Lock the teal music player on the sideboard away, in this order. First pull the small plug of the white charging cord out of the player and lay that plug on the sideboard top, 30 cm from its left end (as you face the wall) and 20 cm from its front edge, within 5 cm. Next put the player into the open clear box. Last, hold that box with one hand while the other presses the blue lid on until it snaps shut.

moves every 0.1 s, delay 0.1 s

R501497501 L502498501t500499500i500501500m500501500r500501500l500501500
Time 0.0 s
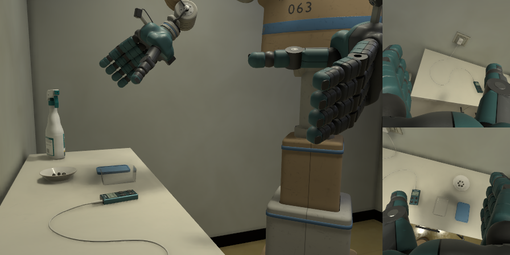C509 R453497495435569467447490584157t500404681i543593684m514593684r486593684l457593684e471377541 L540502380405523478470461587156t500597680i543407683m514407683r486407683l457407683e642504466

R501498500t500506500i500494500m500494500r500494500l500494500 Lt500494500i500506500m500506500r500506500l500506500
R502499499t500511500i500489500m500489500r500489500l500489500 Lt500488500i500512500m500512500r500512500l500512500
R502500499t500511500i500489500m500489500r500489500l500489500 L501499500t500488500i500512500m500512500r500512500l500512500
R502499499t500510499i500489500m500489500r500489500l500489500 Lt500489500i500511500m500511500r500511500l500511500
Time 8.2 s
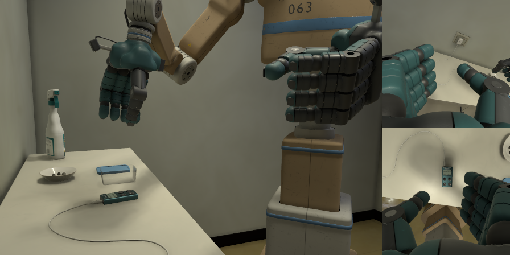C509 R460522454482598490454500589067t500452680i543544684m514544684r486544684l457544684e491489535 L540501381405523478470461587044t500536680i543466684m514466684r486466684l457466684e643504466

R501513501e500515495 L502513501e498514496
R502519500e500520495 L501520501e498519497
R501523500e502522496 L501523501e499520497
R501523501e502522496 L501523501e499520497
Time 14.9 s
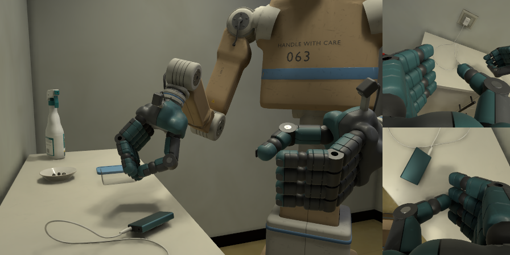C509 R472554433463583459408470524000t500497667i543514678m514514678r486514678l457514678e517538530 L537536381404525485476460588044t500536680i543466684m514466684r486466684l457466684e641538461

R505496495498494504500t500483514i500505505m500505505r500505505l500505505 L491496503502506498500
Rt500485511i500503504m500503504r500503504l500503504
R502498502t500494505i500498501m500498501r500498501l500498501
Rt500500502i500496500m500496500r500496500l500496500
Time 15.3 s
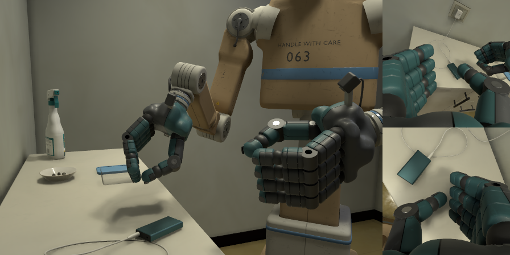C509 R474553430462579453408464514006t500486678i543517683m514517683r486517683l457517683e521539531 L531535382404529496484458589044t500536680i543466684m514466684r486466684l457466684e637534454

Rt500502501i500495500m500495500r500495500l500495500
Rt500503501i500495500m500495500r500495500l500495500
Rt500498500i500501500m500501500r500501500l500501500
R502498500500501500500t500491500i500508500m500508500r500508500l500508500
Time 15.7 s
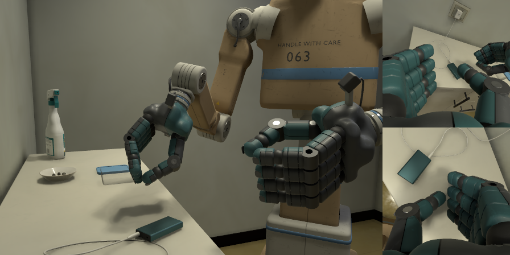C509 R474553430462579453408464514001t500486680i543512683m514512683r486512683l457512683e521539531 L532535382404529496483458589044t500536680i543466684m514466684r486466684l457466684e637534454

R503498499500502499500t500485500i500514500m500514500r500514500l500514500
R505498496501504497500t500481500i500517500m500517500r500517500l500517500
R506499493502506495500t500479500i500518500m500518500r500518500l500518500
R508500490502508494500t500479500i500519500m500519500r500519500l500519500
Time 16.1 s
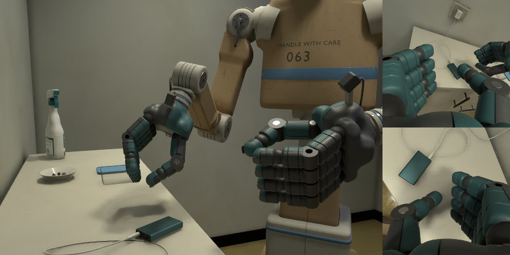C509 R475553430462581454407466517023t500475680i543524683m514524683r486524683l457524683e522539528 L532535383404529496483458589044t500536680i543466684m514466684r486466684l457466684e637534454

R509500489502510493500t500483500i500515500m500515500r500515500l500515500
R510499488503510492500
R510499488503510492500
R510500488503510492500t500496500
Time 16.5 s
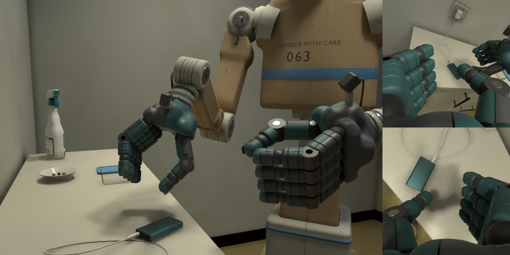C509 R478554425465586462407475529061t500456680i543543684m514543684r486543684l457543684e523537518 L532535382404529496483458589044t500536680i543466684m514466684r486466684l457466684e637534454

R509500489502510492500
R509500489502510492500
R509500489503510492500
R509499488503510492500
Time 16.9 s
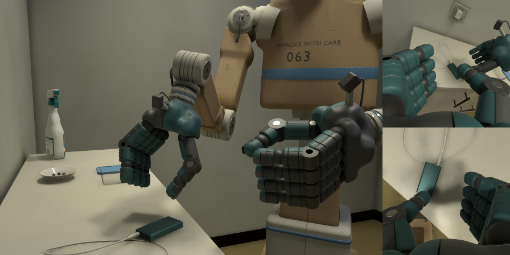C509 R482555419471591471411485542065t500453680i543544683m514544683r486544683l457544683e522534508 L532535382404529496483458589044t500536680i543466684m514466684r486466684l457466684e637534454

R510500488502510492500
R510500489502510493500
R509500489502510493500
R508499490502510493500
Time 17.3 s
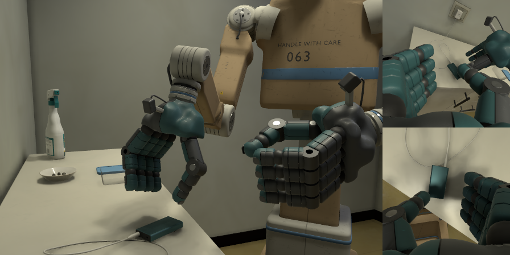C509 R486556414478595479417493556065t500453680i543544683m514544683r486544683l457544683e521530499 L532535382404529496483458589044t500536680i543466684m514466684r486466684l457466684e637535454

R507499492502508493500
R505499494501506495500
R503499496501504497500
R503499499
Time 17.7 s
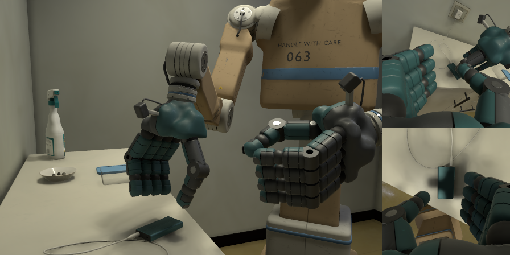C509 R489556410485598484425499566065t500453680i543544683m514544683r486544683l457544683e519525493 L532535382404529496483458589044t500536680i543466684m514466684r486466684l457466684e637535454

R502498500
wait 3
L501498501
hold
R500499501
hold
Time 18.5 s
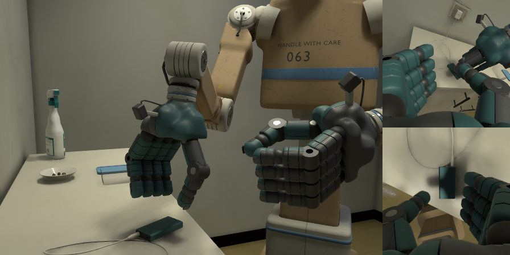C509 R489557409486598485426500567065t500453680i543544683m514544683r486544683l457544683e519525492 L532535382404529496483458589044t500536680i543466684m514466684r486466684l457466684e637535454

hold
hold
R501502501501500498500t500503500i500496500m500496500r500496500l500496500
R501507501503500497500i500499500m500499500r500499500l500499500
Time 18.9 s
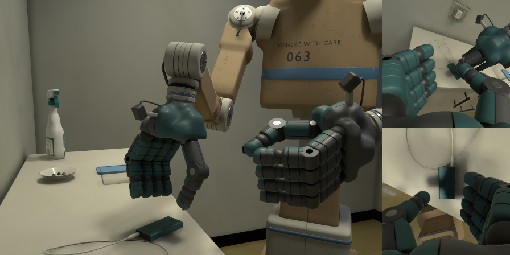C509 R489557409486598485426500567065t500453680i543544683m514544683r486544683l457544683e518525493 L532535382404529496483458589044t500536680i543466684m514466684r486466684l457466684e637535454

R500514502506500495500t500502500i500498500m500498500r500498500l500498500
R501519502508500492500t500503500i500499500m500499500r500499500l500499500
R500520503508500492500t500507499i500497500m500497500r500497500l500497500
R500518502506500494500t500502500i500499500m500499500r500499500l500499500
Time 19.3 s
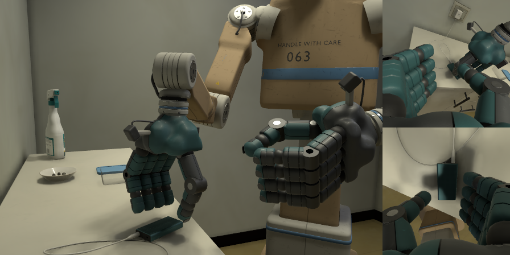C509 R489565410496600495426500567061t500455680i543542684m514542684r486542684l457542684e515522490 L532535382404529496483458589044t500536680i543466684m514466684r486466684l457466684e637535454

R501514502504500497500t500506499i500497500m500497500r500497500l500497500
R501510502t500499500i500499500m500499500r500499500l500499500
R501506501
R501503501
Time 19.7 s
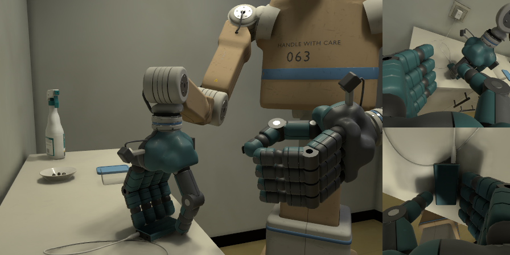C509 R489571411500600500426500567055t500459680i543540684m514540684r486540684l457540684e514519488 L532535382404529496483458589044t500536680i543466684m514466684r486466684l457466684e637535455

Rt500502500i500497500m500497500r500497500l500497500
Rt500508500i500491500m500491500r500491500l500491500
Rt500511500i500488500m500488500r500488500l500488500
Rt500511500i500488500m500488500r500488500l500488500
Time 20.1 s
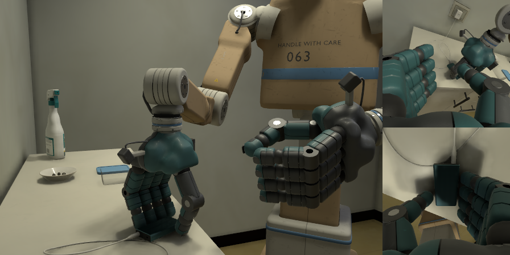C509 R489571410500600500426500567048t500461680i543535684m514535684r486535684l457535684e514519488 L532535383404529496483458589044t500536680i543466684m514466684r486466684l457466684e637535454

Rt500501500i500500499m500500499r500500499l500500499
Rt500505499i500501499m500501499r500501499l500501499
Rt500509498i500499499m500499499r500499499l500499499
R501501502t500509497i500497499m500497499r500497499l500497499
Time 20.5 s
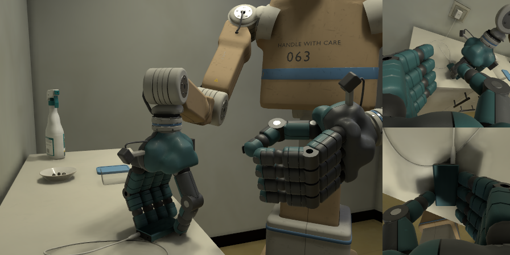C509 R489571410500600500425500567043t500464680i543533683m514533683r486533683l457533683e514519488 L532535382404529496483458589044t500536680i543466684m514466684r486466684l457466684e637535454

Rt500510497i500495499m500495499r500495499l500495499
hold
Rt500509498i500495499m500495499r500495499l500495499
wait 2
R501499502t500510498i500494499m500494499r500494499l500494499 Lt500496500i500505500m500505500r500505500l500505500
R501497502t500511498
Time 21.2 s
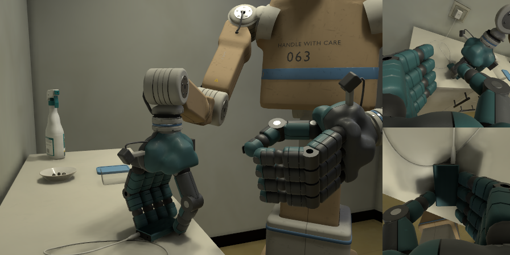C509 R489571410500600500425500567041t500465679i543532683m514532683r486532683l457532683e514519488 L532535382404529496483458589044t500536680i543466684m514466684r486466684l457466684e637535454

R501492502499499501500 Li500505500m500505500r500505500l500505500
R501487501498497502500l500495499 Lt500496501i500505500m500505500r500505500l500505500
R501484500497493504500 Lt500496501i500505500m500505500r500505500l500505500
R501483500496491506500 Lt500496500
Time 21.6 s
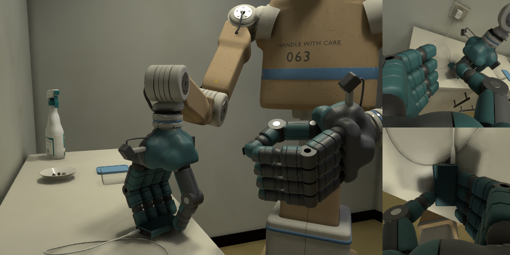C509 R488569410499600499424500565041t500465680i543532683m514532683r486532683l457532683e514520489 L532535382404529496483458589035t500533680i543472684m514472684r486472684l457472684e637535454

R500482500495489507500 Lt500498500i500501500m500501500r500501500l500501500
R499483500495488508500 Lt500494498i500503499m500503499r500503499l500503499
R499485500495488508500 Lt500498500i500501500m500501500r500501500l500501500
R500486500495488508500 Lt500494498i500502499m500502499r500502499l500502499
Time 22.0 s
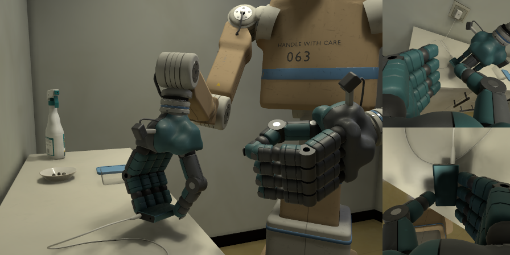C509 R488562410489599491415496552041t500465680i543532683m514532683r486532683l457532683e517523491 L532535383404529496484458589028t500529680i543475683m514475683r486475683l457475683e637535454

R500490500495487508500 Lt500492497i500504499m500504499r500504499l500504499
R499493500494487509500 Lt500500501i500499500m500499500r500499500l500499500
R499495500494488509500
R499496500495488508500 Lt500504502
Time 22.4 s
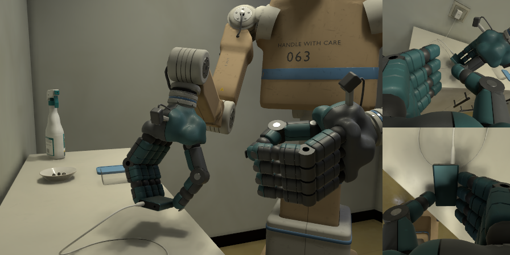C509 R487558410480596480407488536041t500465680i543532683m514532683r486532683l457532683e521528496 L532535382404529496484458589020t500524679i543478683m514478683r486478683l457478683e637535454

R499497500495487508500
R499498500494487508500
R499497500494488508500
R499497501494488508500
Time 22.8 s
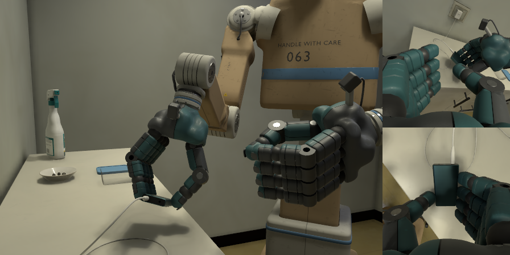C509 R486557409474591467404479518041t500465680i543532683m514532683r486532683l457532683e525532502 L532535382404529496484458589025t500527680i543476683m514476683r486476683l457476683e637535454

R500497500494487508500
R500498500494487508500
R499497500494488508500
R498497501494488508500
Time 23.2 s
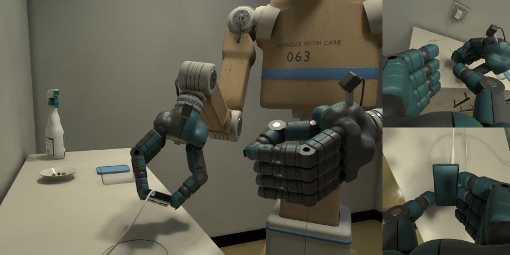C509 R485557408471584454405468502041t500465680i543532683m514532683r486532683l457532683e528536509 L532535382404529496484458589026t500527680i543476683m514476683r486476683l457476683e637534454

R498497501494488508500 L498498501500501500500
R499498500494487508500 L494498501501503499500
R498498500495487508500 L488497501502506498500
R497497500495488508500 L483497501502508497500
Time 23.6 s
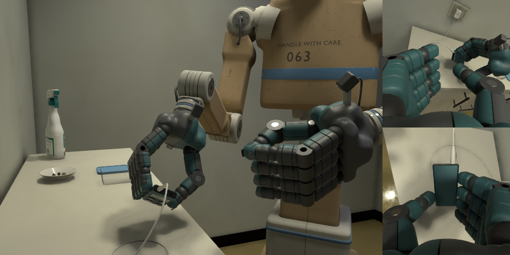C509 R484556408471576442411456487041t500465680i543532683m514532683r486532683l457532683e529539518 L530535383404529498485458589026t500527680i543476683m514476683r486476683l457476683e636534453

R498497500494488508500 L478496501502509496500
R499498501494487508500 L476496502503510495500
R498497501494487508500 L475495502503511495500
R498497501494488508500 L475496502503511495500
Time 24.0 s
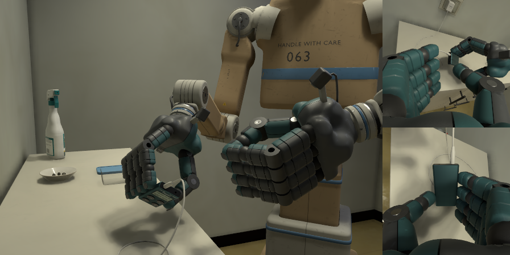C509 R483556407474568431421444475041t500465680i543532683m514532683r486532683l457532683e527540526 L521534383407534512495454589026t500527680i543476683m514476683r486476683l457476683e629526442

R498497500494488508500 L475496501503511495500
R498497500494487507500 L475496501503511496500
R498497500494488507500 L478495501503510496500
R499498501495490506500 L482496502502508496500
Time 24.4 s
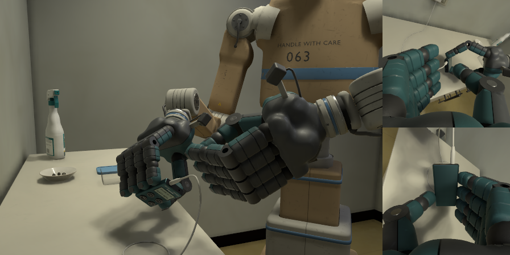C509 R482555407481559421434433466041t500465680i543532683m514532683r486532683l457531683e522540533 L509533383413539530507450586026t500527680i543476683m514476683r486476683l457476683e617510430

R500497501497493504500 L488496502501505497500
R501497500498496503500 L495497502501503498500
R501498500499498501500 L500497502
hold
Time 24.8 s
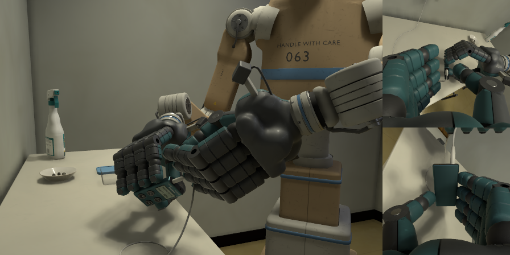C509 R481555407486553416443427463041t500465680i543532683m514532683r486532683l457531683e519539537 L502533383418541540513446583026t500527680i543476683m514476683r486476683l457476683e608492422

hold
hold
hold
hold
hold
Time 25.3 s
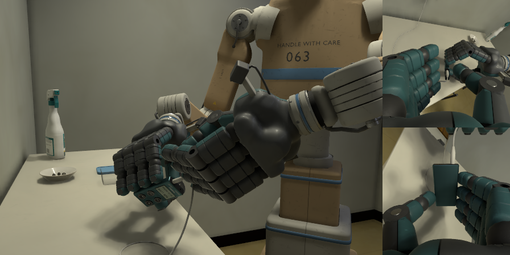C509 R481555407487553416443427463041t500465680i543532683m514532683r486532683l457531683e518539537 L502533383418542539513447583026t500527680i543476683m514476683r486476683l457476683e607491422

L506495503
L509494501
R502498501 L513491498
L516488496
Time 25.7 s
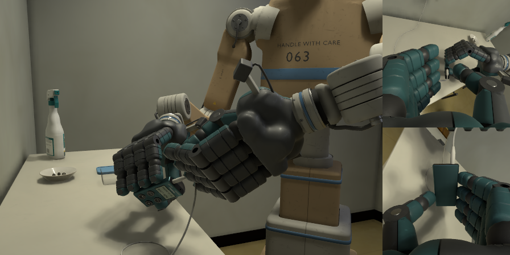C509 R481555407487553416443427463041t500465680i543532683m514532683r486532683l457531683e518539537 L503532382418542539513447584026t500527680i543476683m514476683r486476683l457476683e608492422

L513486496
L507484497
L500482498
L497482499
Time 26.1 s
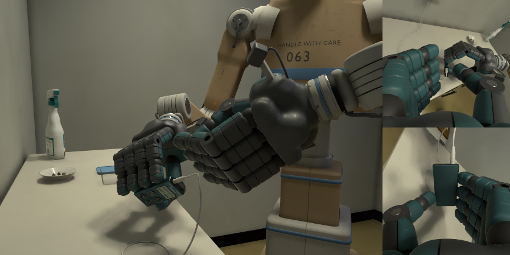C509 R481555407487553416443427463041t500465680i543532683m514532683r486532683l457531683e519539537 L507527379418542539513447584026t500527680i543476683m514476683r486476683l457476683e611493421

L497485500
L499489501
hold
hold
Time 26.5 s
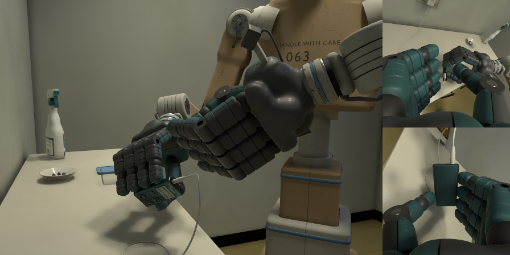C509 R481555407487553416443427463041t500465680i543532683m514532683r486532683l457531683e518539538 L504522378418542539513447584026t500527680i543476683m514476683r486476683l457476683e609488419

hold
hold
L500499505
L497502507499500500500
L492507511499499499500
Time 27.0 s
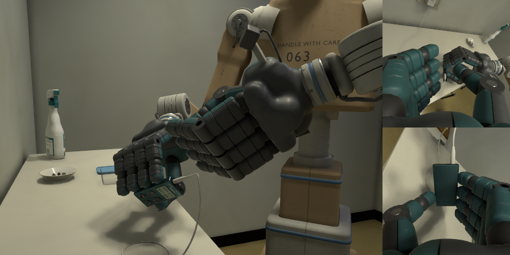C509 R481555407487553416443427463041t500465680i543532683m514532683r486532683l457531683e519539538 L503523378418542539513447584026t500527680i543476683m514476683r486476683l457476683e609488419

L489511513498498499500
L489514515498498499500
L492516515
L499517514500499500500
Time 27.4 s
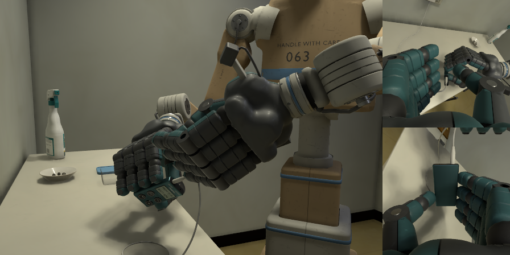C509 R481555407487553416443427463041t500465680i543532683m514532683r486532683l457531683e518539538 L498529383418544537510448585026t500527680i543476683m514476683r486476683l457476683e606490422

L507517513
L513518513501501501500
L514517513
L514516511501501501500
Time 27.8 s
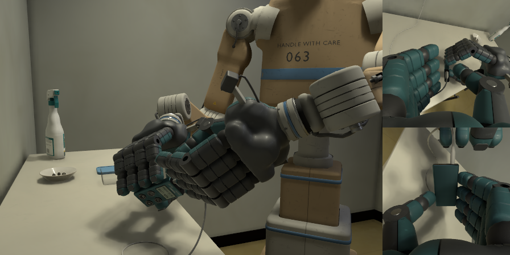C509 R481555407487553416443427463041t500465680i543532683m514532683r486532683l457531683e519539537 L500538387418543537511448585026t500527680i543476683m514476683r486476683l457476683e607497426

L513514511501502501500
L510509508
L507505506
L505501504
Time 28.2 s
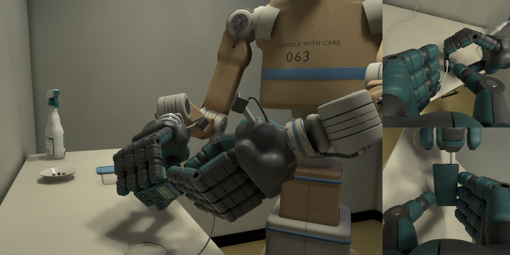C509 R481555407487553416443427463041t500465680i543532683m514532683r486532683l457531683e518539537 L503544390418542539513447584026t500527680i543476683m514476683r486476683l457476683e610503428

hold
hold
hold
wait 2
L503496504
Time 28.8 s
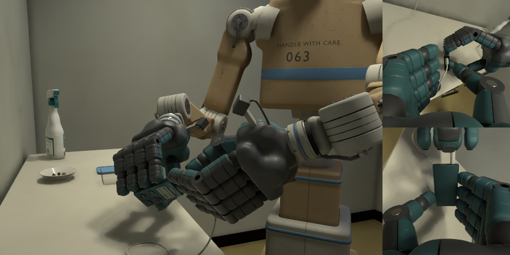C509 R481555407487553416443427463041t500465680i543532683m514532683r486532683l457531683e519539537 L504545390418542539513447584026t500527680i543476683m514476683r486476683l457476683e610503428

hold
hold
hold
L500498503499498499500t500497500i500502500m500502500r500502500l500502500
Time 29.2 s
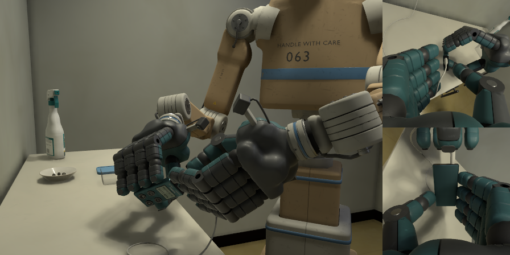C509 R481555407487553416443427463041t500465680i543532683m514532683r486532683l457531683e519539537 L504544391418542539513447584026t500527680i543476683m514476683r486476683l457476683e611504429

L499499503497496498500t500497499i500501500m500501500r500501500l500501500
L496500505495494496500t500487496i500504499m500504499r500504499l500504499
L494501506494492495500t500498500i500503500m500503500r500503500l500503500
L493501506495493497500t500492497i500503499m500503499r500503499l500503499
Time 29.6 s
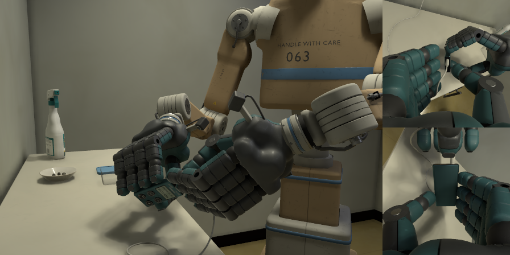C509 R481555407487553416443427463041t500465680i543532683m514532683r486532683l457531683e518539537 L502545392418548531505451587018t500522679i543478683m514478683r486478683l457478683e611509433

L494501505497496499500t500503502i500500501m500500501r500500501l500500501
L496501504t500497499i500501500m500501500r500501500l500501500
L498500503t500490496i500504499m500504499r500504499l500504499
L500499502500500500500t500500501i500500501m500500501r500500501l500500501
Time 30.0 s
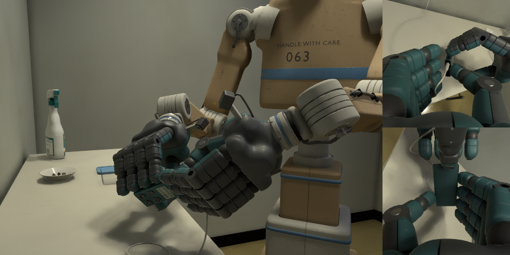C509 R481555407487553416443427463041t500465680i543532683m514532683r486532683l457531683e519539537 L499546393417551525499455589016t500521679i543479683m514479683r486479683l457479683e610513439

Lt500505502i500500501m500500501r500500501l500500501
Lt500508503
Lt500502502i500502500m500502500r500502500l500502500
Lt500497501i500505500m500505500r500505500l500505500
